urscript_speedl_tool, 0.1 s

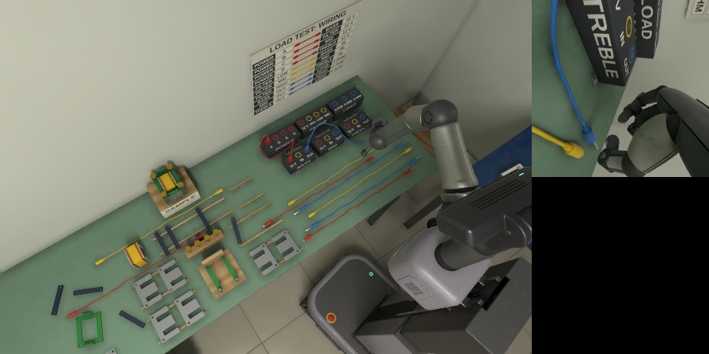R 485 1284 761, 62 77 17, -24 -2 97, 11, tips 14 23 90, 15 56 91, 5 36 62, -8 34 55. Base. Camera 1329, 1 92 40, 100 -1 0

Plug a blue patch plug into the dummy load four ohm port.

speedl(in_tool([-0.012, 0.011, 0.074, 0.35, 0.03, -0.29]), a=5)
rq_move(222)
set_thumb([0.000, 0.000, 0.000])
set_index([0.000, 0.000, 0.000])
set_middle([0.000, 0.000, 0.000])
set_ring([0.000, 0.000, 0.000])
set_base([0.000, 0.000, 0.00])
